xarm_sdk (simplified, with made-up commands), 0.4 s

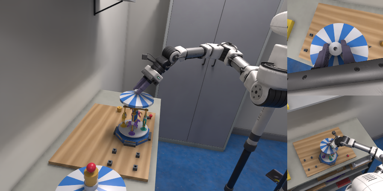R 760 -75 274, 57 30 -77, 47 -88 1, 28. Base. Camera 681 696 611, 6 -91 -42, -99 -12 12
arm.set_servo_cartesian([760.3, -75.0, 274.5, 179.4, -40.0, 28.6])
arm.set_gripper_position(218)
base.move(0.0, 0.0, 0.0)

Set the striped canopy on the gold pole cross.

arm.set_servo_cartesian([760.7, -74.9, 244.4, 179.4, -40.1, 28.6])
arm.set_gripper_position(194)
